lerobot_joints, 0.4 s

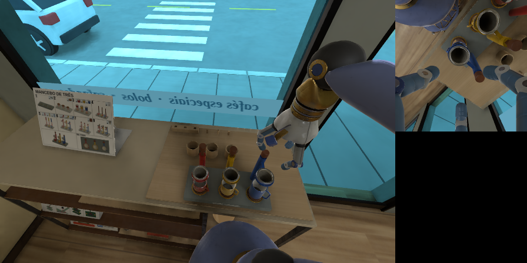R joints -66 -33 -44 112 -24 89 15, 330 -28 326, 6 0 -100, 98 19 6, 69, tips 0 -42 146, 37 21 146, -36 21 146. Torso joints 572. Base. Camera 20 161 698, 69 9 -72, 12 -99 0
{"j1.pos": -66.4, "j2.pos": -32.7, "j3.pos": -44.3, "j4.pos": 112.0, "j5.pos": -23.8, "j6.pos": 89.3, "j7.pos": 14.9, "grip.pos": 48, "thumb_x.pos": 0.0, "thumb_y.pos": -42.1, "thumb_z.pos": 146.1, "index_x.pos": 36.8, "index_y.pos": 21.4, "index_z.pos": 146.2, "middle_x.pos": -36.3, "middle_y.pos": 21.2, "middle_z.pos": 146.1, "t1.pos": 572.0, "forward.pos": 0.0, "left.pos": 0.0, "turn_left.pos": 0.0}

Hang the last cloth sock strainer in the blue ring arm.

{"j1.pos": -75.9, "j2.pos": -33.8, "j3.pos": -45.5, "j4.pos": 102.3, "j5.pos": -24.3, "j6.pos": 100.5, "j7.pos": -4.5, "grip.pos": 49, "thumb_x.pos": 0.0, "thumb_y.pos": -42.0, "thumb_z.pos": 146.1, "index_x.pos": 36.5, "index_y.pos": 21.0, "index_z.pos": 146.3, "middle_x.pos": -36.4, "middle_y.pos": 21.4, "middle_z.pos": 146.1, "t1.pos": 571.7, "forward.pos": 0.0, "left.pos": -0.1, "turn_left.pos": 0.0}
